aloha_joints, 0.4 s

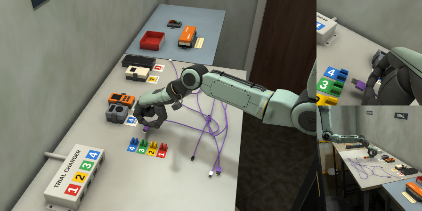R joints 35 -7 98 15 -52 -13, 495 -207 885, 12 7 -99, 90 -42 7, 0, tips 23 46 129, 26 63 131, 8 54 76, -13 52 68. Torso joints 825. Base. Camera 458 606 1620, 0 -78 -62, -100 -1 1
[0.612, -0.124, 1.715, 0.264, -0.904, -0.227, 0.00, 0.023, 0.046, 0.129, 0.026, 0.063, 0.131, 0.008, 0.054, 0.076, -0.013, 0.052, 0.068, 0.825, 0.000, 0.000, 0.000]

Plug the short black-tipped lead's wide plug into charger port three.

[0.455, -0.156, 1.721, 0.180, -0.854, -0.082, 0.00, 0.023, 0.055, 0.124, 0.027, 0.055, 0.126, 0.008, 0.054, 0.076, -0.013, 0.052, 0.068, 0.825, 0.000, 0.000, 0.001]
